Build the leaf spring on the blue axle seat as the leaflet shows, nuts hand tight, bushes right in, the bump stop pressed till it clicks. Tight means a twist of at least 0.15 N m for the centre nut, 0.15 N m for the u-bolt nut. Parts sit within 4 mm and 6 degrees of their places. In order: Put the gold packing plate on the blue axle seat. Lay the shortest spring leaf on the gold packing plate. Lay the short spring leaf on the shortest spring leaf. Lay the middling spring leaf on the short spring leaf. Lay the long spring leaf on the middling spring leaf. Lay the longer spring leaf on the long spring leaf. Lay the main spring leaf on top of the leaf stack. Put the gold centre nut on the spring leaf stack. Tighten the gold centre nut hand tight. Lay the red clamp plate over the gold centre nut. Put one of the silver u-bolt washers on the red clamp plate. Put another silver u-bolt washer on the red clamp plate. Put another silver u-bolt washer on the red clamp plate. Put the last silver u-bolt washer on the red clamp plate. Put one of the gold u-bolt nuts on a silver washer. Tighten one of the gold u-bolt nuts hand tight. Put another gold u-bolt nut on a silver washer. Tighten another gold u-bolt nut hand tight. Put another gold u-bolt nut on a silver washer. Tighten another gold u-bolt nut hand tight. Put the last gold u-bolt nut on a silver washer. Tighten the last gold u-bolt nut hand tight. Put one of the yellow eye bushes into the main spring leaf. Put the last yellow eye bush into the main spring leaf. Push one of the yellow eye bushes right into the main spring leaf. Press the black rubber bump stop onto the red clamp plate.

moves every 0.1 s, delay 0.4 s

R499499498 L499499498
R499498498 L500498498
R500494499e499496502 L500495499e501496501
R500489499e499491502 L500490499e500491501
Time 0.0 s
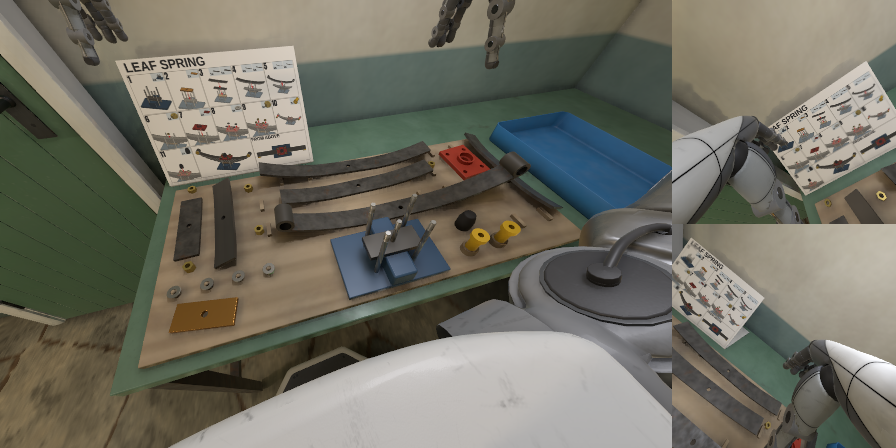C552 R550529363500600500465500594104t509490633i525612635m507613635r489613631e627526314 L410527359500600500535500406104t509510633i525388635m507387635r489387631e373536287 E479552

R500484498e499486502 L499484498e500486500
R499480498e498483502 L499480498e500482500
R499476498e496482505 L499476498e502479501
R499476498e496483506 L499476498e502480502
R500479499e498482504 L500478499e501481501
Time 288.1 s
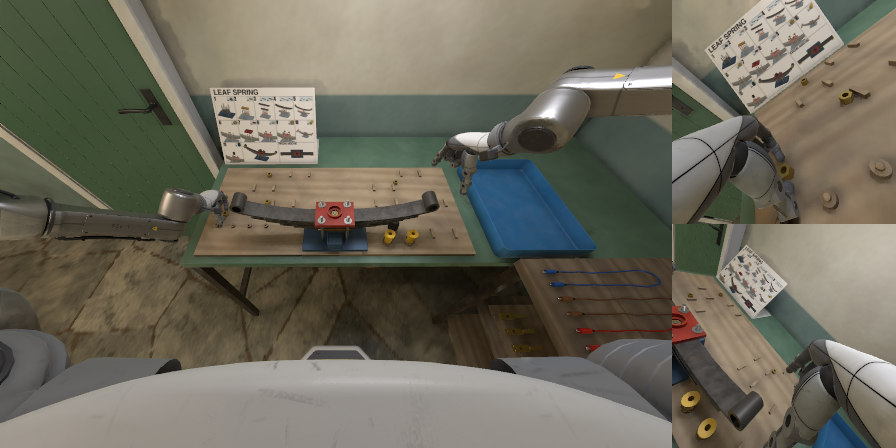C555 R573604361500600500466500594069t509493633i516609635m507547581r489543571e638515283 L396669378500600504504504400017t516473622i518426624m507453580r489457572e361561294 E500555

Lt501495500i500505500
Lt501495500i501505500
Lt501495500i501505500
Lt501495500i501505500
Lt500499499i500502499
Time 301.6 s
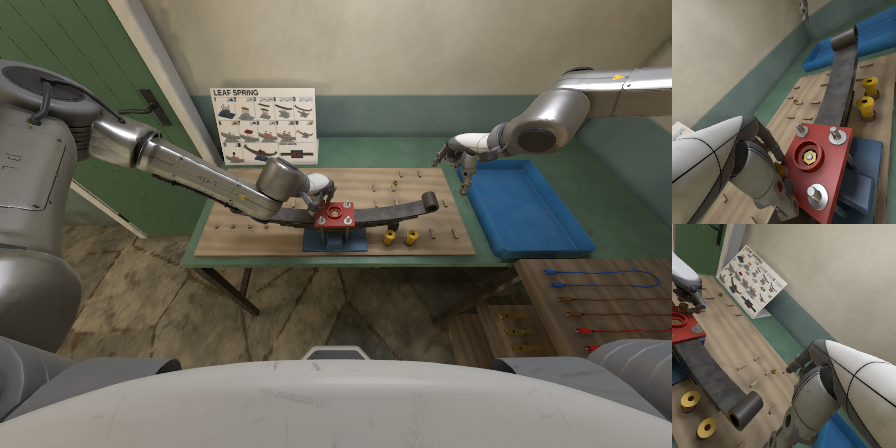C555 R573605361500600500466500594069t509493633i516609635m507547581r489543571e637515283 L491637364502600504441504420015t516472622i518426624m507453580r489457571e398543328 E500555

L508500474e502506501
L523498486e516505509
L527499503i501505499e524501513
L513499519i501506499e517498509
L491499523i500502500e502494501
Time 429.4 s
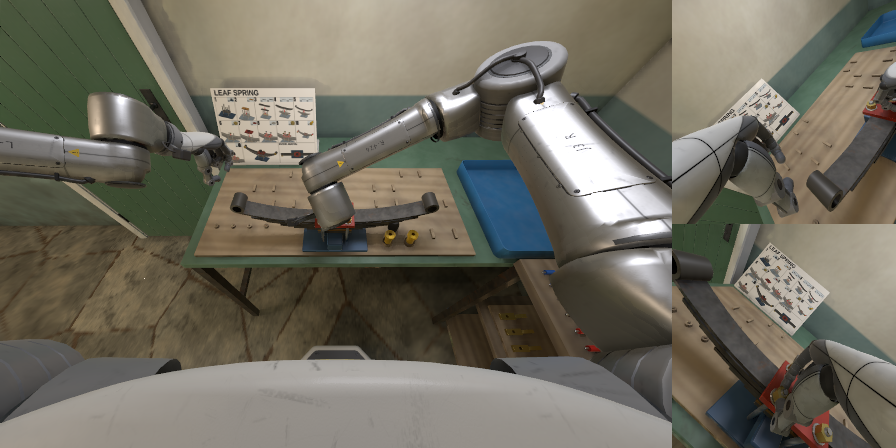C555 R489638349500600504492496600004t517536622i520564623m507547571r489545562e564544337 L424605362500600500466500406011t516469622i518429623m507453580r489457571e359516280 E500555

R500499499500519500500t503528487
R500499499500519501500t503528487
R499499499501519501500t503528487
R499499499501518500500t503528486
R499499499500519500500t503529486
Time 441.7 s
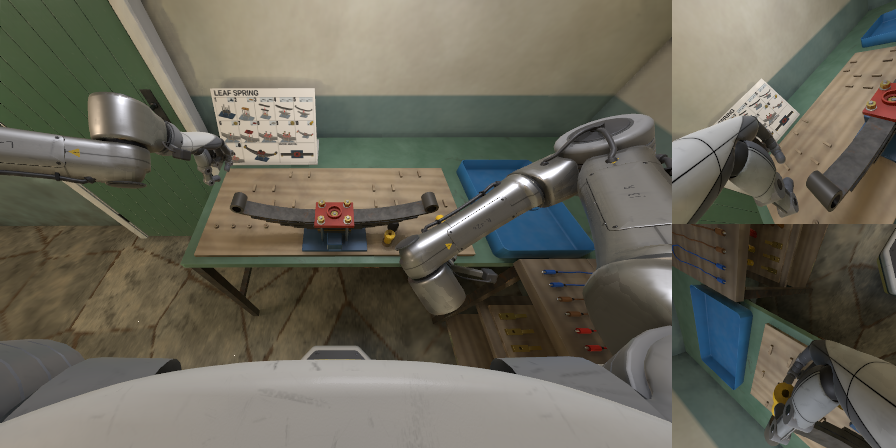C555 R571627333532494594525597498015t516529622i518572623m507549568r489547560e602558326 L424605362500600500466500406011t516469622i518429623m507453580r489457571e358516280 E500555

R501500499t500517495
Rt500517495
Rt500517495
Rt500517495
Rt500517495
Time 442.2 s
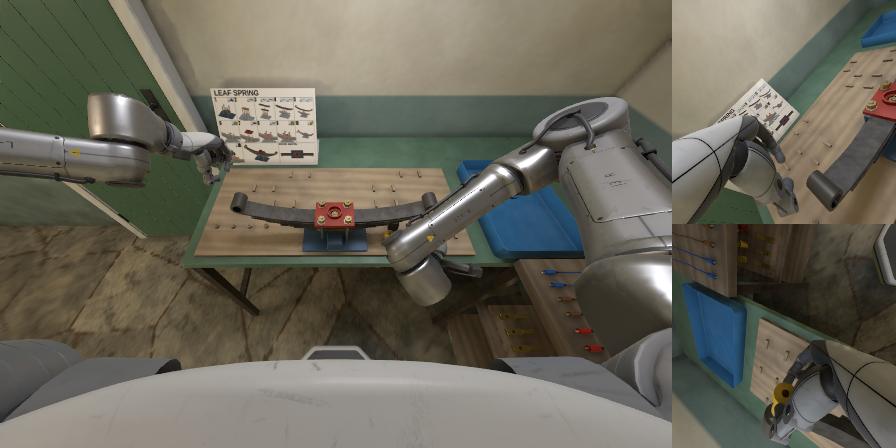C555 R568627336533494594524597497015t516529622i518572623m507549568r489547560e598557328 L424605362500600500466500406011t516469622i518429623m507453580r489457571e358516280 E500555

Rt500517495
Rt500517495
Rt500517495
R501499502501500500500t500517495e498495502
R502498505t500517495e494492502
R502498506501501500500t500517495e494489504
R501499505t500517495e494490504
R500499506t500517495e493489504
R501500505t500517495e494491503
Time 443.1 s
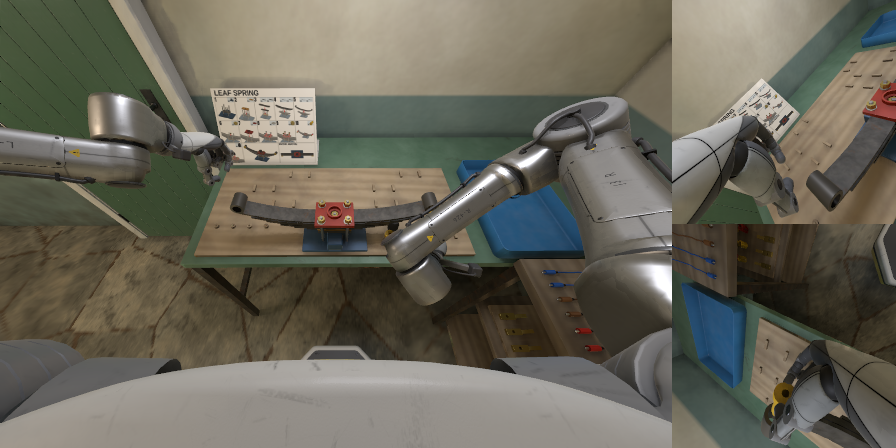C555 R568627336533494594524597498015t516529622i518572623m507549568r489547560e597555329 L424605362500600500466500406011t516469622i518429623m507453580r489457571e358516280 E500555

Rt500517495e496494502
Rt500517495
R501499499t499517495
Rt499517495
Rt499517495
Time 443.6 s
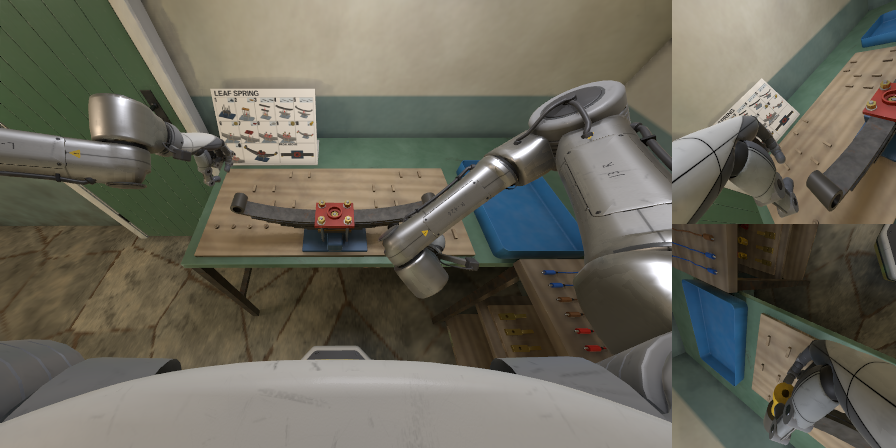C555 R569627340534493594524597498015t516529622i518572623m507549568r489547560e594551330 L424605362500600500466500406011t516469622i518429623m507453580r489457571e358516280 E500555

Rt499517495
Rt499517495
Rt499517495
R501499500t499517495
R501499507t499517495e494490502
R501500514t499517495e490484504
R500500518500499500500t499517495e493484503
R500500518t499517495e500489500
R500498515t499517495e502491499
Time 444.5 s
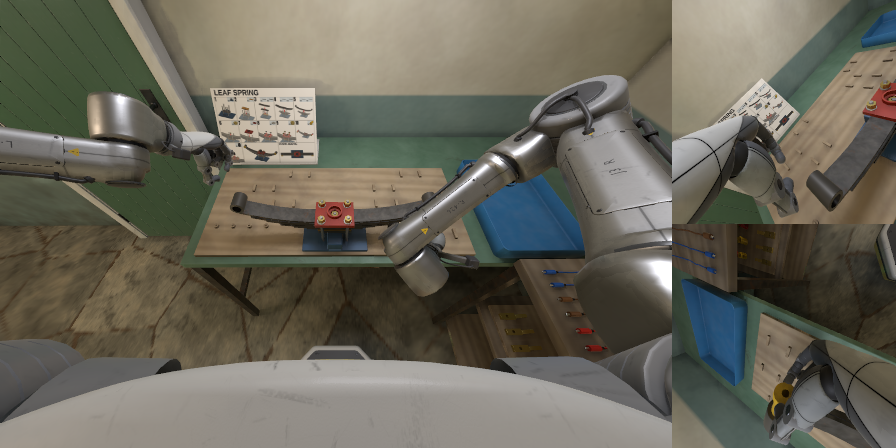C555 R569627340534493594524597498015t516529622i518572623m507549568r489547560e593549331 L424604362500600500466500406011t516469622i518429623m507453580r489457571e358516280 E500555

R501499510t499517495e502495499
R501499505t499517495e500495500
Rt499517495e500497500
Rt499517495
Rt499517495
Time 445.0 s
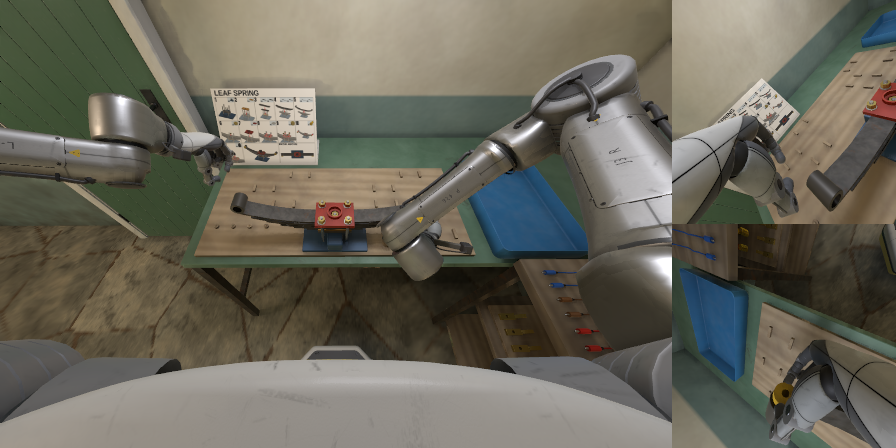C555 R569627349534493594524597499015t516529622i518572623m507549568r489547560e591544331 L424604362500600500466500406011t516469622i518429623m507453580r489457571e358516280 E500555

Rt499517495
Rt499517495
Rt499517495
Rt499517495
Rt499517495
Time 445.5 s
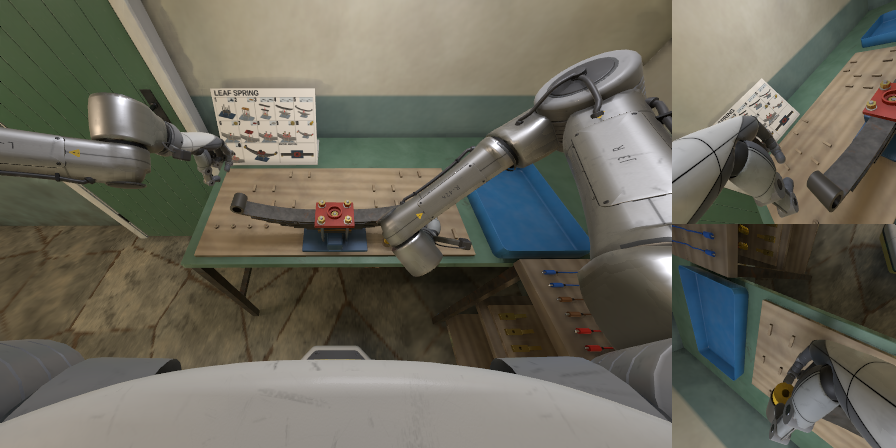C555 R569627350533493594524597498015t516529621i518572623m507549568r489547560e591544331 L424605362500600500466500406011t516469622i518429623m507453580r489457571e358516280 E500555

Rt499517495
Rt499517495
Rt499517495
Rt499517495
Rt499517495
Rt499517495
R501499500t499517495
R501499501t499517495
Rt499517495
Rt499517495
Rt499517495
Rt499517495
Rt498517495
Rt498517495
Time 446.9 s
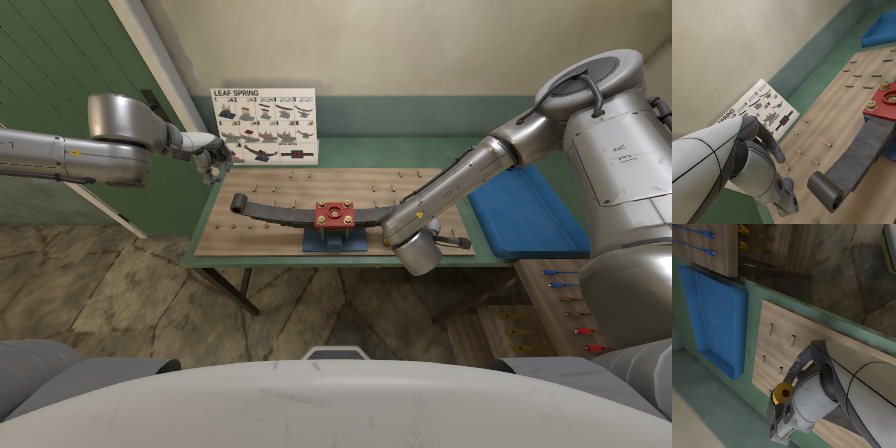C555 R569627351533493594524597498015t516529621i518572623m507549568r489547560e591543331 L424605362500600500466500406011t516469622i518429623m507453580r489457571e358516280 E500555

Rt498517495
Rt498517495
Rt498517495
Rt498517495
Rt498517495
Rt498517495
Rt499509498i502490497
Rt500501500i500499500
Rt500499500i500501500
hold
Rt500499500
Rt500499500i500500499
Rt499496500i499504500
Rt499495500i499506500m500499505r500498505
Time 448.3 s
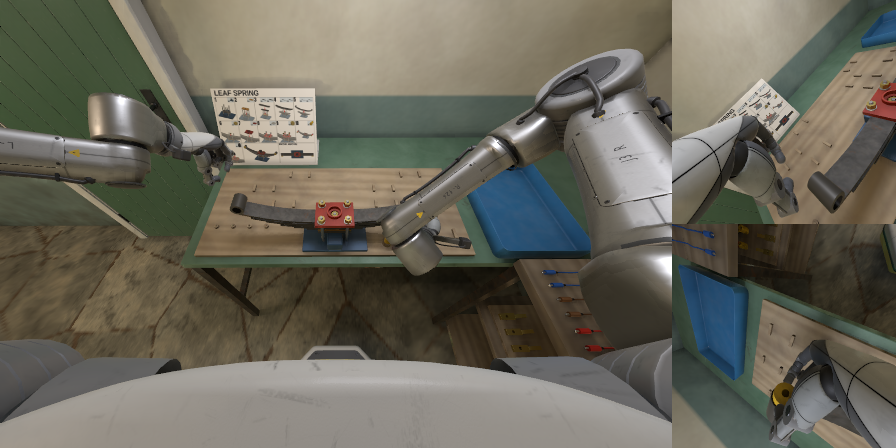C555 R569627351533493594524597498018t516527622i518575623m507549568r489547560e591543331 L424605362500600500466500406011t516469622i518429623m507453580r489457571e358516280 E500555

Rm500498508r500497507
Ri500502500m500498508r500497507
R501500495m500500506r500499506 L505500498501501500500t499503500i499497500
R501499488m500500505 L513502496502504501500t499507500i499494500
R502497484500502503500 L525505494504507503500t498510500i498491500
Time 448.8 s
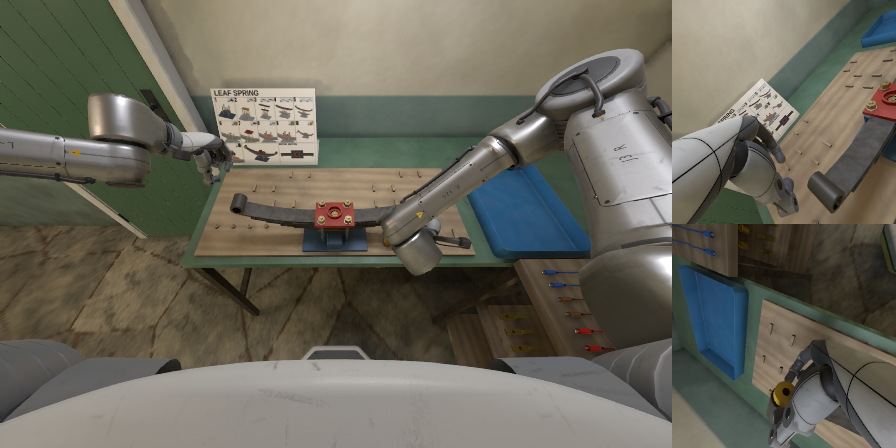C555 R569627351533493594524597498025t515522622i517580623m507548572r489545565e591543331 L424605362500600500466500406011t516469622i518429623m507453580r489457571e358516280 E500555

R506494485501506506500r500500501 L538509492507510505500i499493500
R509491489502509509500 L547512491509512505500
R511489494502510511500 L553513490510513506500e518520538
R512487498501511513500 L556514489510514506500e523521542
R512486499501512513500 L557515488510515506500e526523543
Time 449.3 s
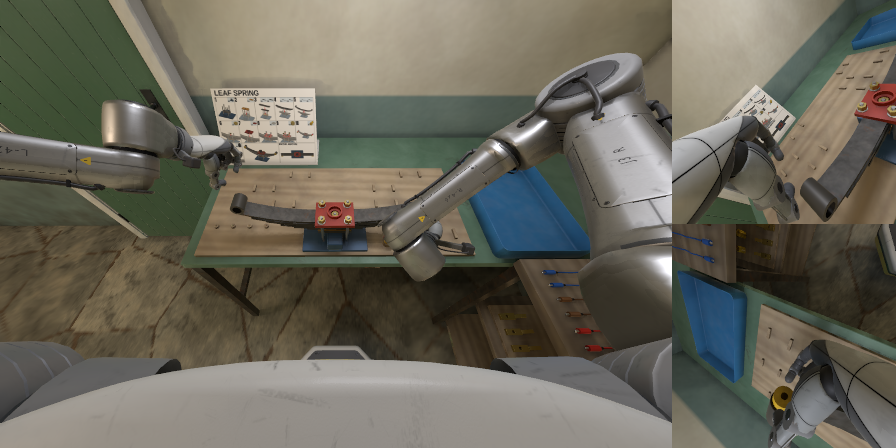C555 R570626346537494593520598498026t515522622i517580623m507547580r489544571e594544330 L433607360496600506457504410025t515478622i517420624m507453580r489457571e360520286 E500555

R512486499502512513500 L556515488510515506500e531525543
R512486500502512513500 L555515488511515506500e534526542
R512486500502512513500 L555515488511515506500e540526541
R512485500502512513500 L555515489511515506500e544525539
R512486499502512513500 L555516489510515506500e549523536
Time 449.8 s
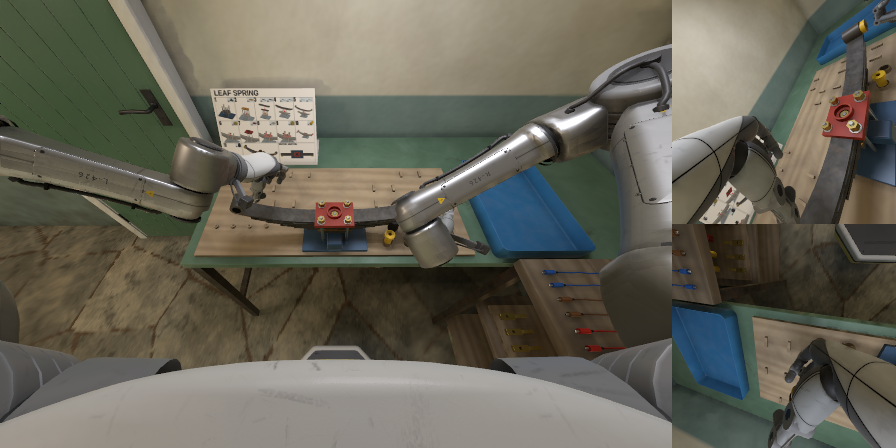C555 R576620344556503583497600499026t515522622i517580623m507547580r489544571e606537324 L461615356489596526435513425027t515479622i517419623m507453580r489457571e372530306 E500555

R512485500502512513500 L555516489510515506500e550524532
R512485500502512513500 L554515488511515506500e552521529
R512485500502512513500 L554514488511515506500
R512486499501511513500 L553515489510515506500
R512485499501511513500 L553516489510515506500e555517515
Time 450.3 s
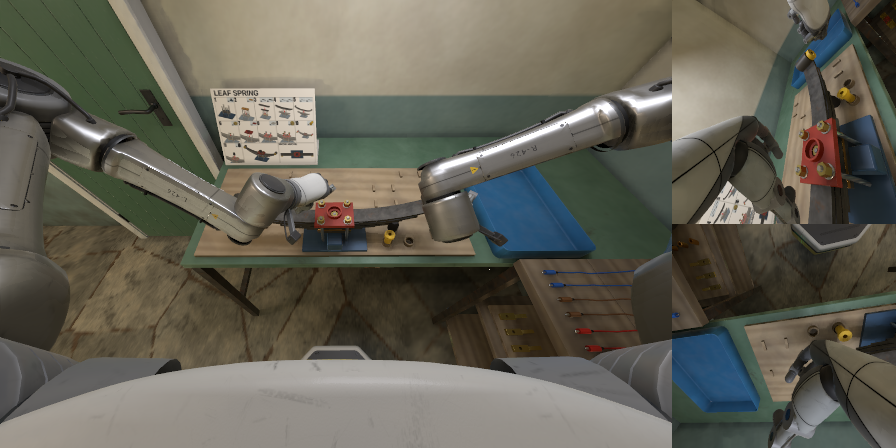C555 R582613343570515569474596505026t515522622i517580623m507547580r489544571e619530313 L490623351488588547416516448027t515479622i517419623m507453580r489457571e396543326 E500555

R512485500502512513500 L552515489510515506500e556514511
R512487500502512513500 L552515489511515506500e554511508
R512490500502512513500e516492474 L551517489510515506500e554513504
R512494500502512513500 L550520490510515506500e551515500
R511497499501511512500 L542525491508512505500e542519497
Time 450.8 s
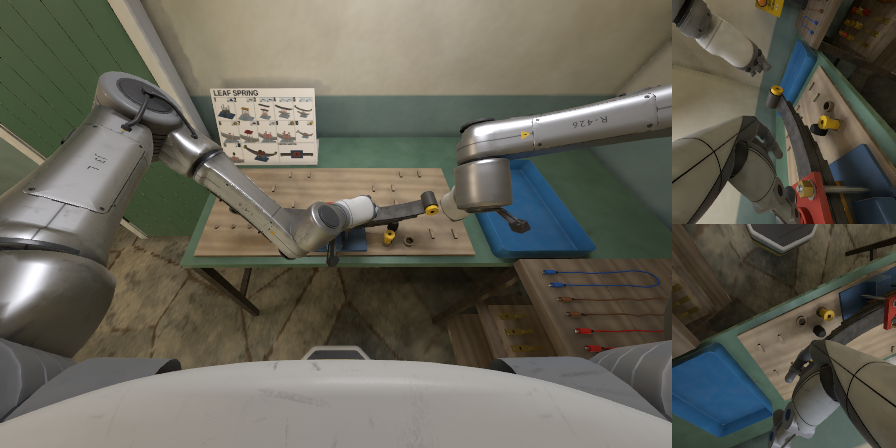C555 R589607343578532554454587515026t515522622i517580623m507547580r489544571e630523299 L518631347493576565404512476027t515479622i517419623m507453580r489457571e425552336 E500555

R510500499501510512500 L527535494505508503500
R508501500501509510500 L513538497503505501500e507541492
R506501500501507507500 L503532499e492543491
R503501499501504504500 L498521500e488534492
L497509500e492517496
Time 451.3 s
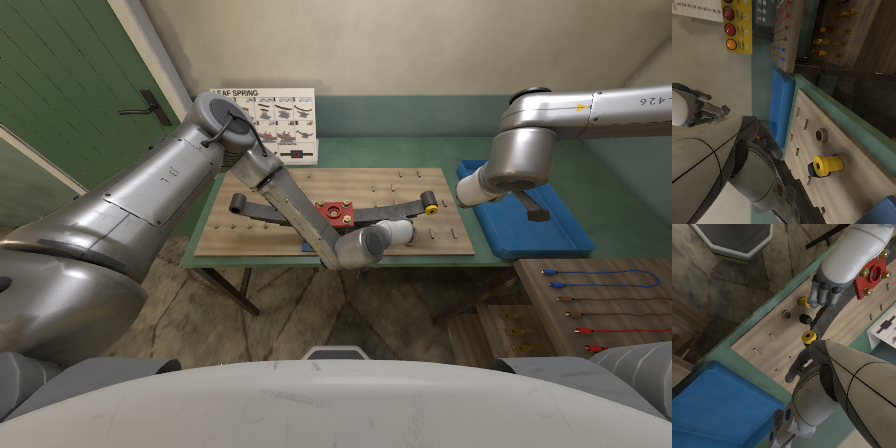C555 R595605343578549538439574529026t515522622i517580623m507547580r489544571e637521286 L542643343502564577400504499027t515479622i517419623m507453580r489457571e449562336 E500555

L498502500
R500499499500500500500
hold
hold
hold
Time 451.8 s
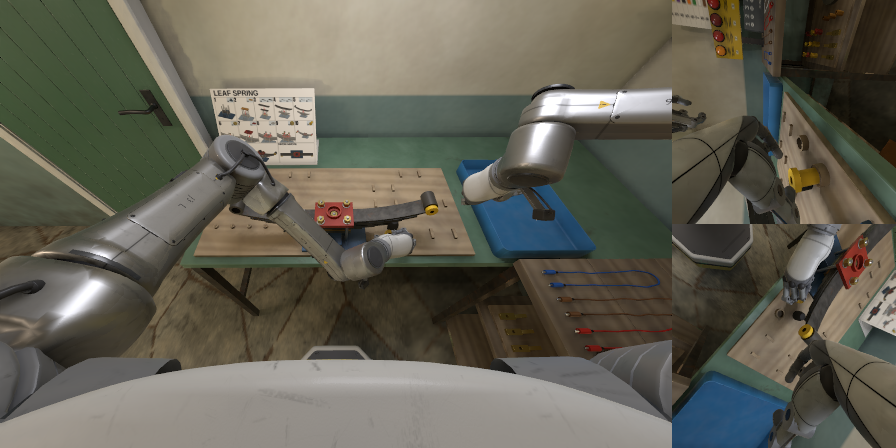C555 R597606343577554534436570534026t515522622i517580623m507547580r489544571e640521282 L543653343504563577400504501027t515479622i517419623m507453580r489457571e447575333 E500555

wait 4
R498499499 L498499499
R496499499
L498499499
R498498498
hold
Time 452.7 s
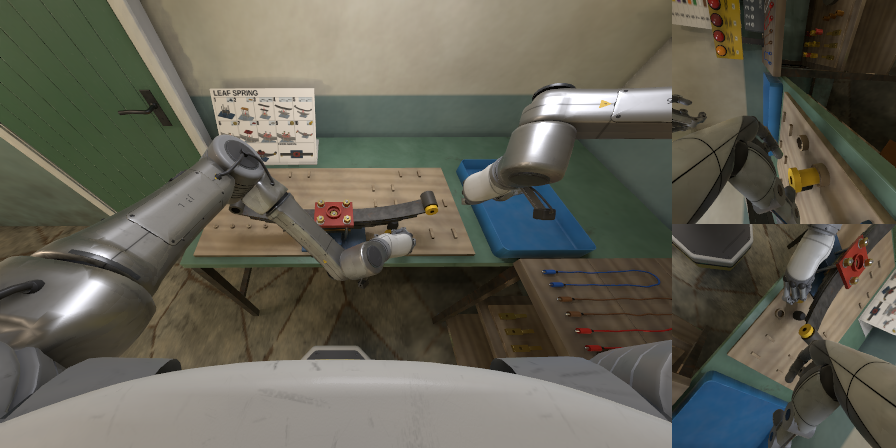C555 R597606343577554533436569534026t515522622i517580623m507547580r489544571e640521282 L543653343504563577400505501027t515479622i517419623m507453580r489457571e446575333 E500555

hold
R499499499 L498502503500499500500
L497506508499499500500
L497507510
L498506509
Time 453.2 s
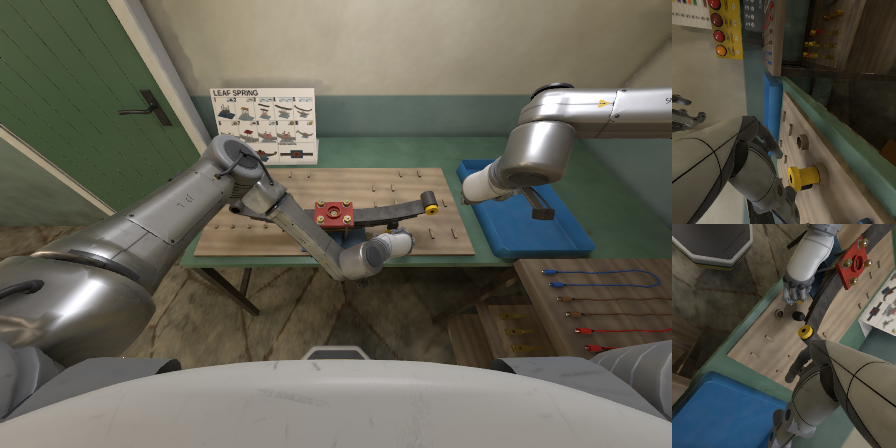C555 R597606343577554533436569534026t515522622i517580623m507547580r489544571e640521282 L543653343504563577400504501027t515479622i517419623m507453580r489457571e446575333 E500555

L499506507
L500506507500499500500
hold
L499500501500500500500
hold
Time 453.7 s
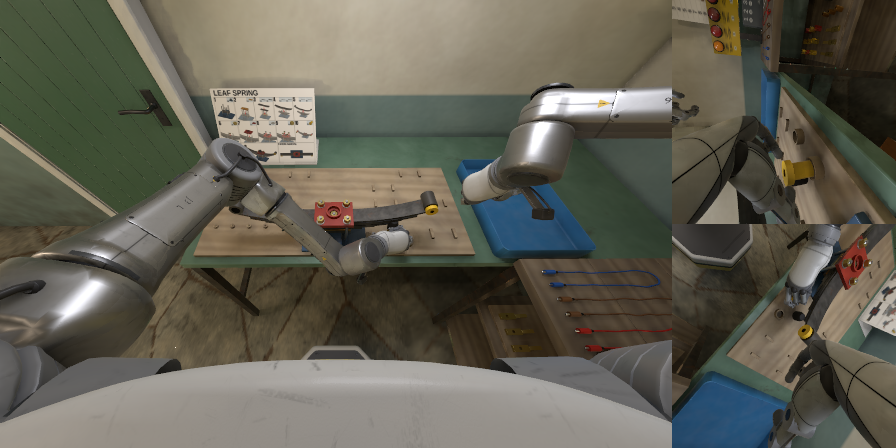C555 R597606343577554533436569534026t515522622i517580623m507547580r489544571e640521282 L542657348503564577400504500027t515479622i517419623m507453580r489457571e445577332 E500555

Lt501496500i501503500
Lt501494500i501505500
hold
Lt501495500i500505500
Lt501495500i500505500
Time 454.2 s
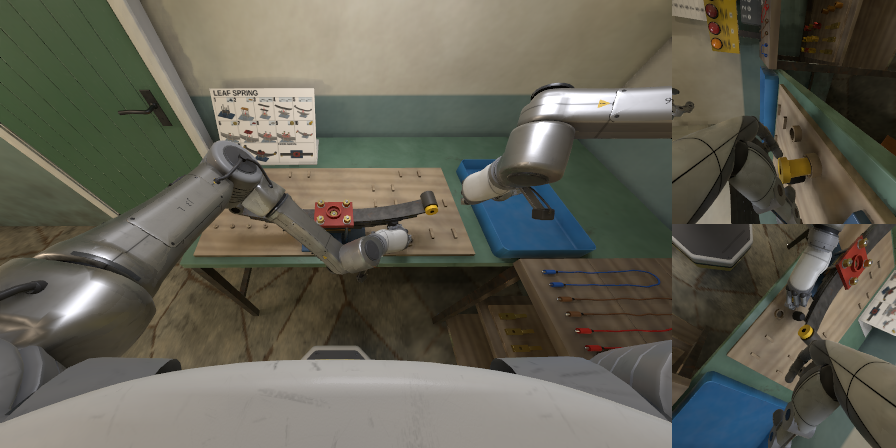C555 R597606343577554533436569534026t515522622i517580623m507547580r489544571e640521282 L542658349502564577400504500026t515479622i517420624m507453580r489457571e445578332 E500555

Li500502500
Lt500495499i501506498m500500499
Lt501489496i502512495m500500497r500500497
Lt501483494i503518492m500500496
Lt501483495r500500497
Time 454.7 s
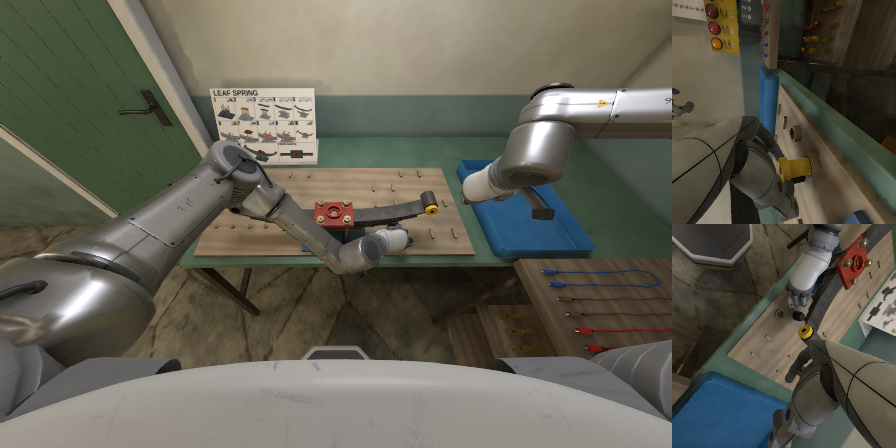C555 R597606343577554533436569534026t515522622i517580623m507547580r489544571e640521282 L542658349502564577400504500017t516472623i517425624m507453580r489457571e445578332 E500555

Lt501483495i503517494m500500497r500500497
L499495498t501483495m500500497r500500497
L499489498t501483495m500500497r500500497
L499484498t501483496m500500497r500499497e501486504
L497482497501500500500t501483495m500500497r500499497
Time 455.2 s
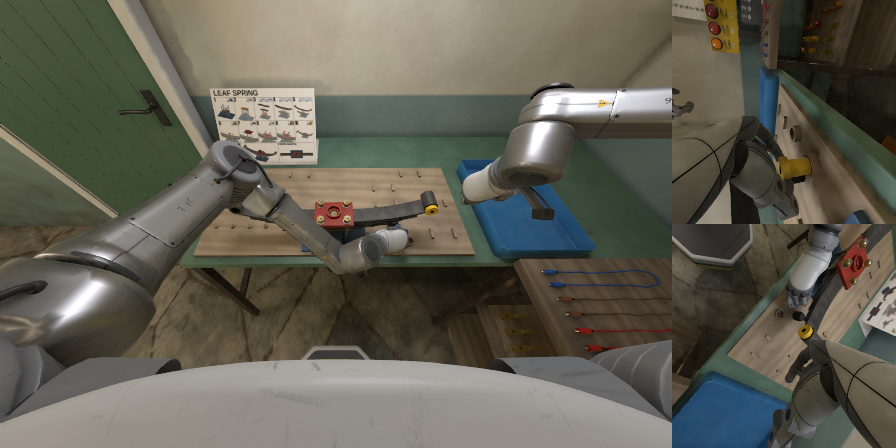C555 R597606343577554533436569534026t515522622i517580623m507547580r489544571e640521282 L542658349502564577400504500014t516471621i518427623m507453575r489457567e445578332 E500555

L493481492503501501500t501483495m500500497r500499497
L487481484505501501500t501483495m500500497r500499498
L481480478507501502500t501483495m500499498e494490503
L477480474509502502500t501483495m500499498r500498499e493490503
L473481475511502503500t501483495m500499499e492493502
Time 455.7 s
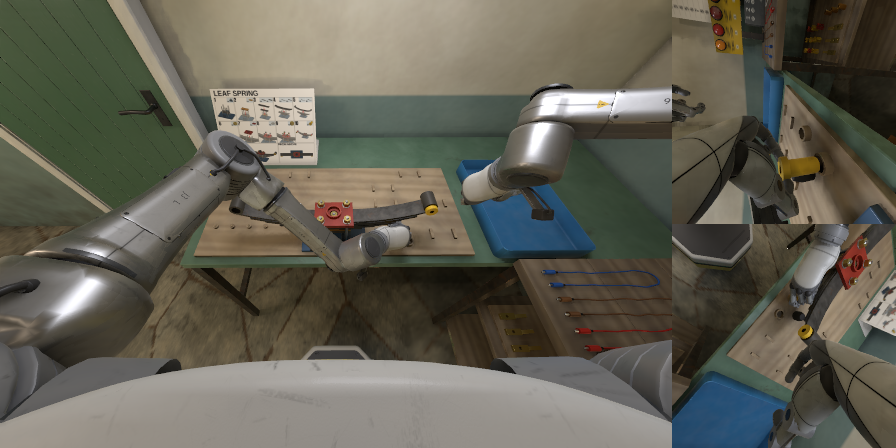C555 R597606343577554533436569534026t515522622i517580623m507547580r489544571e639521282 L541651348503563578400504500014t516471622i518427623m507453570r489456562e444572334 E500555

L468482477513502503500t501483495e490496501
L463483481515503504500t501483495e488495501
L458485485516503504500t501483495e477502499
L457487487517503504500t501483495e461518493
L456488489518503505500t501483495e448529486
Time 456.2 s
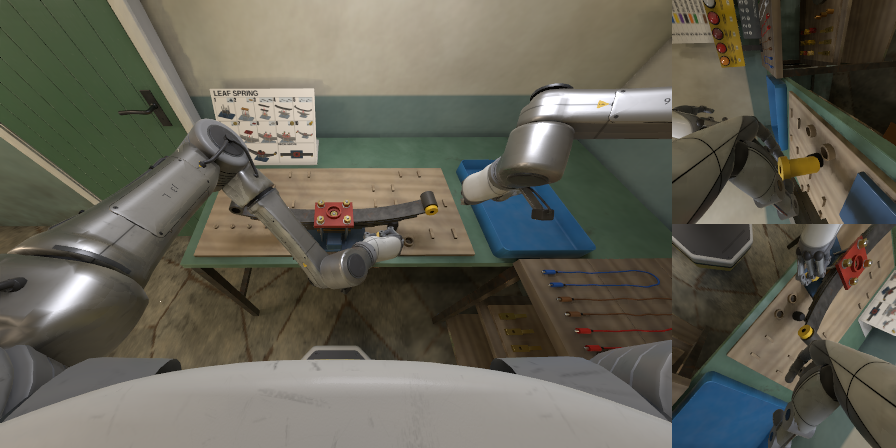C555 R597606343577554533436569534026t515522622i517580623m507547580r489544571e640521283 L529640336504549587400500505015t516471622i518427623m507452568r489454560e439569335 E500555

L455489490518503505500t501483495e444527482
L456490491517503504500t501483495e445520480
L458491492517503504500t501483495e446515478
L458492492517504504500t501483495e446511474
L459494494517504504500t501483495e445506472
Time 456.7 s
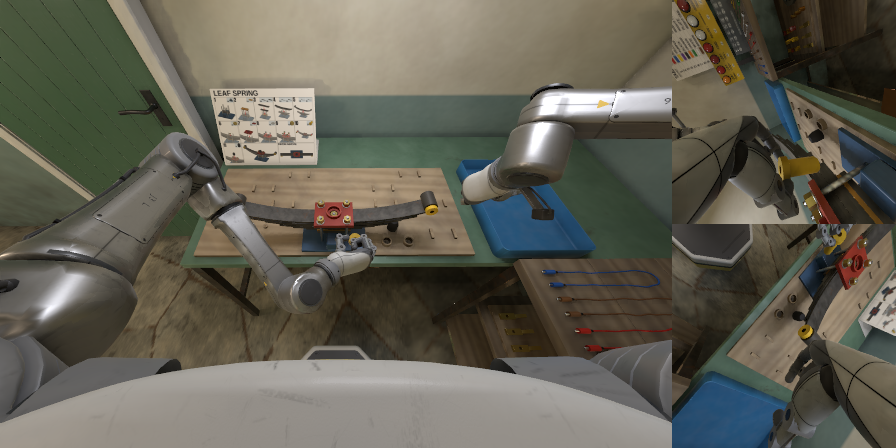C555 R597606343577554533436569534026t515522622i517580623m507547580r489544571e640521282 L507632330507523597401490510015t516471622i518427623m507452568r489454560e419576330 E500555

L459495495516503504500t501483495e447503469
L459497496516503503500t501483495e449500467
L459498498516503503500t501483495e451495466
L458499499516504504500t501483495e455491465
L458499501516504504500t501483495e460487467
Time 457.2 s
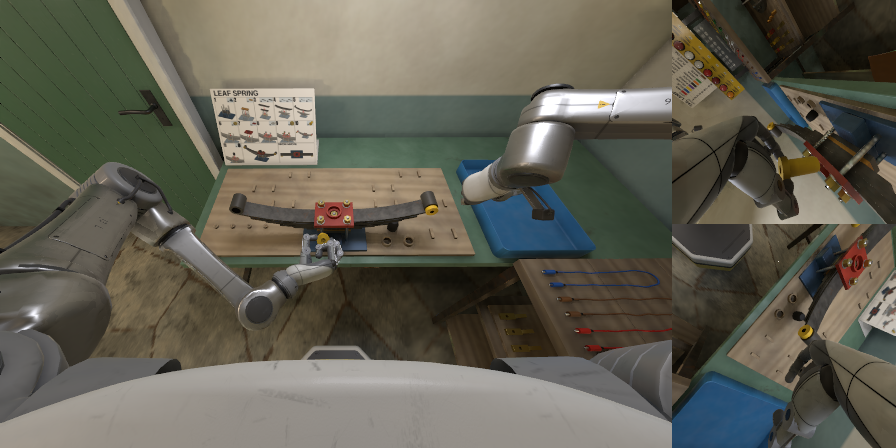C555 R597606343577554533436569534026t515522622i517580623m507547580r489544571e640521282 L487627327513495599403480512015t516471622i518427623m507452568r489454560e391581317 E500555

L457500502516504504500t501483495e470483475
L456501502517503504500t501483495e479481484
L456500503517503504500t501483495e480483482
L455500504517504504500t501483495e480486478
L454501505517504504500t501483495e484486483
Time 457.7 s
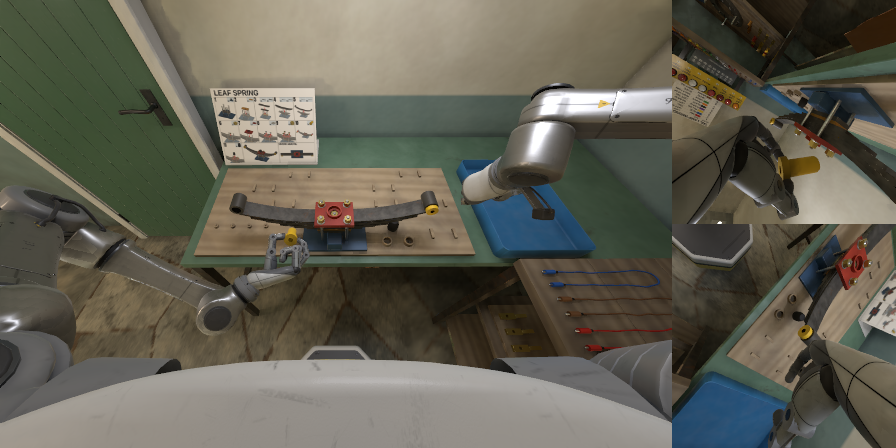C555 R597606343577554533436569534026t515522622i517580623m507547580r489544571e640521283 L465625327521469593405471512015t516471622i518427623m507452568r489454560e369576300 E500555

L454501505517503504500t501483495e490489489
L458501508516503504500t501483495e495492495
L463502512514503503500t501483495
L471502514512502502500t501483495
L478502513509501501500t501483495
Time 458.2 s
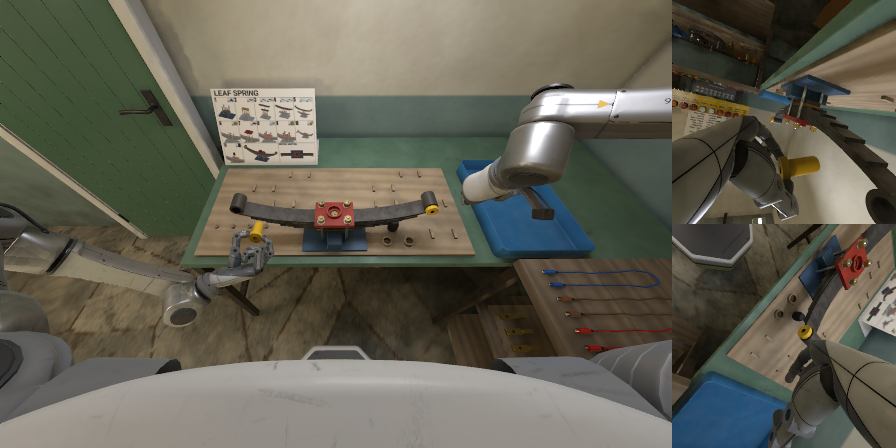C555 R597606343577554533436570534026t515522622i517580623m507547580r489544571e640521283 L442625329530445578408461508015t516471622i518427623m507452568r489454560e361568291 E500555

L486501510506500501500t501483495i503517493
Lt501483495
L499499500t501483495
Lt501483495
Lt501483495
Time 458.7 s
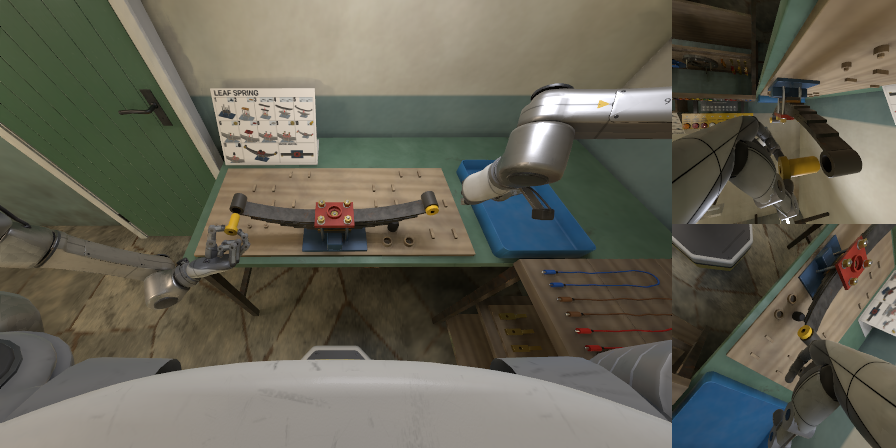C555 R597606343577554533436570534026t515522622i517580623m507547580r489544571e640521282 L428626334536433565411455504015t516471622i518427623m507452568r489454560e360567291 E500555

Lt501483495
Lt501483495
Lt501483495
Lt501483496
Lt501483496
Lt501483495
Lt501483495
Lt501483495
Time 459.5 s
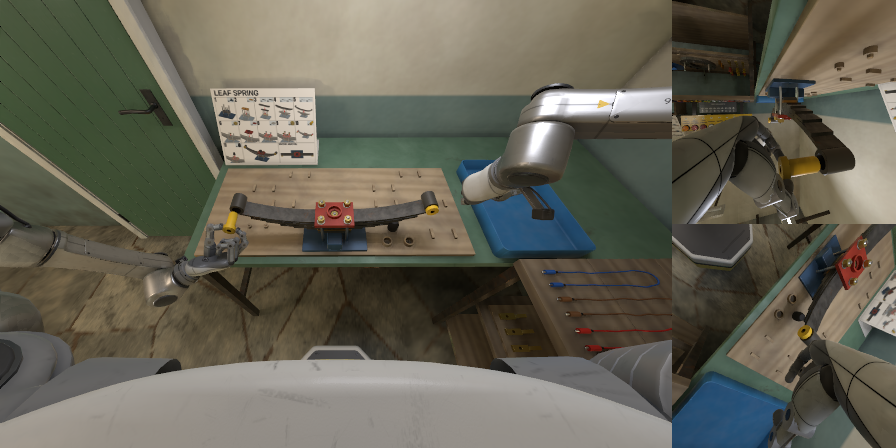C555 R597606343577554533436570534026t515522622i517580623m507547580r489544571e640521282 L428626335536433565411455503015t516471622i518427623m507452568r489454560e360567291 E500555

L501499499t501483495
Lt501483495
Lt501483495
Lt501483495
Lt501483495
L501499500t501483495
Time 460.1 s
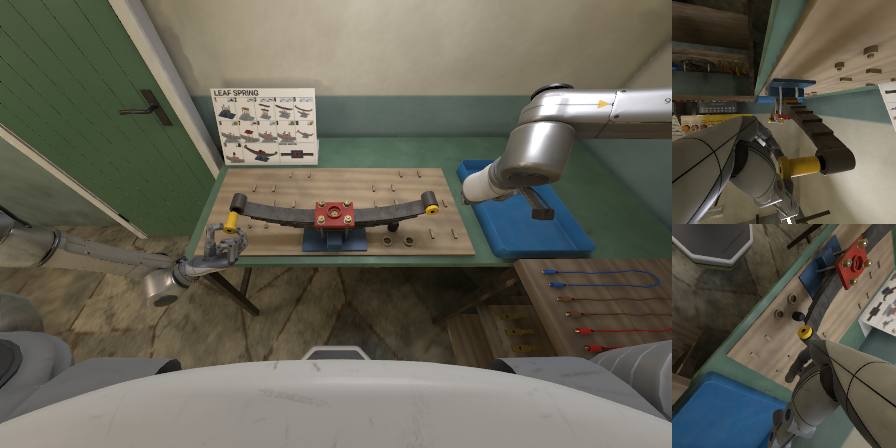C555 R597606343577554533436570534026t515522622i517580623m507547580r489544571e640521283 L428626335536433565411455503015t516470622i518427623m507452568r489454560e360567291 E500555

L502499502501501500500t501483495
L504499504501502500500t501483495
L503499506t501483495
L501499507t501483495
L500499507t501483495
L500499506t501483495
L500499503t501483495
L500499501t501483495
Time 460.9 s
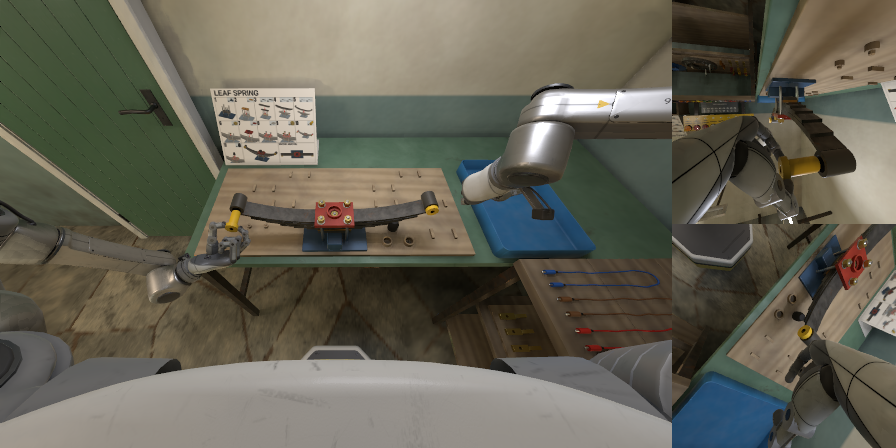C555 R597606343577554533436570534026t515522622i517580623m507547580r489544571e640521282 L429626337537432564411456505015t516470622i518427623m507452568r489454560e361567292 E500555

Lt501483495
Lt501483495
Lt501483495
Lt501483495
Lt501483495
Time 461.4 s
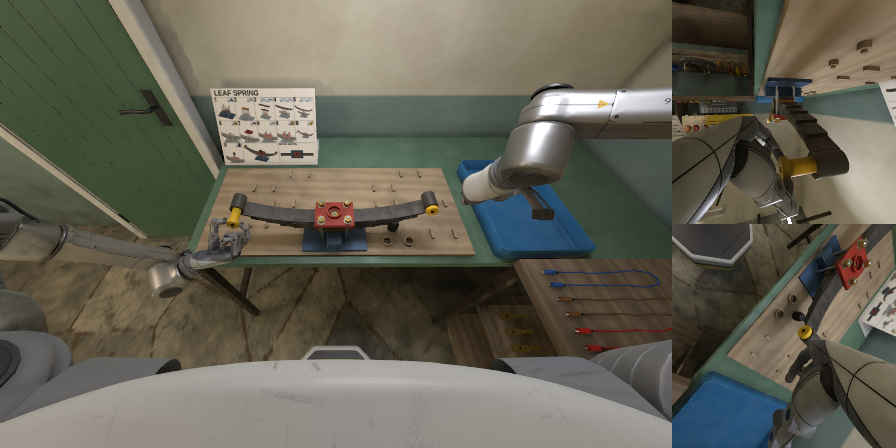C555 R597606343577554533436570534026t515522622i517580623m507547580r489544571e640521282 L429626339537432564411455504015t516470622i518427623m507452568r489454560e361567293 E500555

Lt501483495
L500499500t501483495
L500499506t501483495
L500499514501500500500t501483495
L500500518t501483495
L500500518t501483495
L500499515t501483495
L500498510t501483495
L500499504t501483495
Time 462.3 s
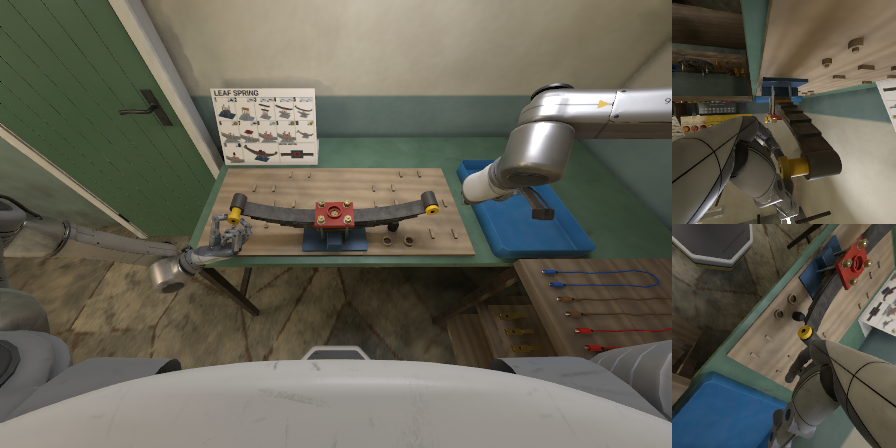C555 R597606343577554533436570534026t515522622i517580623m507547580r489544571e640521283 L429626345537432563411455504015t516470622i518427623m507452568r489454560e363568295 E500555

Lt501484496
L501499501t501484496
Lt501484496
Lt502483496
Lt502483496
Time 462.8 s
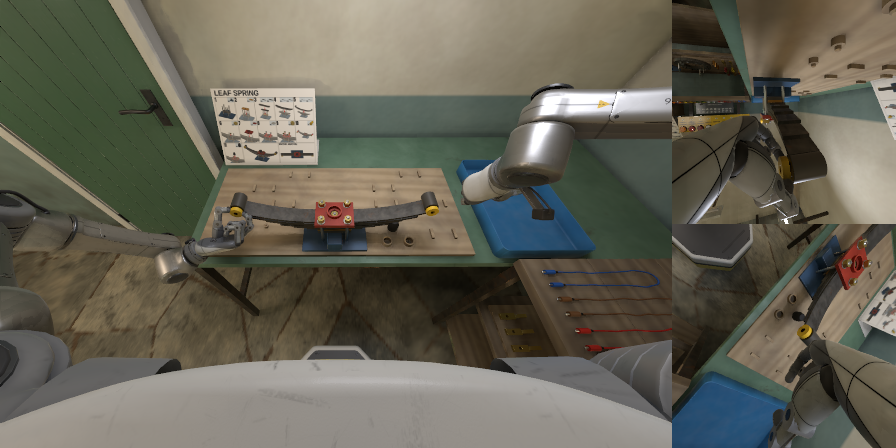C555 R597606343577554533436570534026t515522622i517580623m507547580r489544571e640521283 L429626349537432563411455504015t516470622i518427623m507452568r489454560e364568296 E500555

Lt502483495
Lt502483495
Lt501487497i501513495
L500499500t500496500i500505499
L500499498t500501500i501500500
L500500494i501500500e502499503
L500500490t500501500i501500500e500500500
